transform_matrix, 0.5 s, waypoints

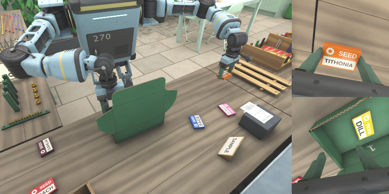R 514 -114 108, 22 -1 -97, 16 99 2, 70. L 460 556 82, 0 0 -100, 19 -98 0, 77. Base. Camera 1037 -188 634, -69 29 -66, 39 92 0
right matrix: -0.962 0.155 0.224 0.514 0.157 0.988 -0.013 -0.114 -0.224 0.023 -0.974 0.108; gripper: 0.070
left matrix: 0.982 0.189 0.002 0.460 0.189 -0.982 -0.001 0.556 0.002 0.001 -1.000 0.082; gripper: 0.077
base: 0.000 0.000 0.000

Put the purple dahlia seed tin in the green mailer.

right matrix: -0.776 0.617 0.129 0.510 0.617 0.785 -0.046 -0.252 -0.130 0.044 -0.991 0.100; gripper: 0.091
left matrix: 0.980 0.199 0.014 0.460 0.199 -0.980 0.005 0.556 0.015 -0.002 -1.000 0.083; gripper: 0.068
